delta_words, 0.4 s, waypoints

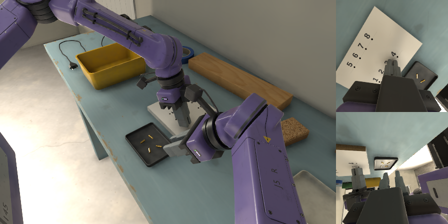R -4 423 361, -63 69 37, -51 0 -86, 20. L 26 476 495, 24 96 -14, -51 0 -86, 4. Camera 1332, -3 66 75, 100 4 0

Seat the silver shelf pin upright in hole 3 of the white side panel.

R right 0 L down 5 close 4
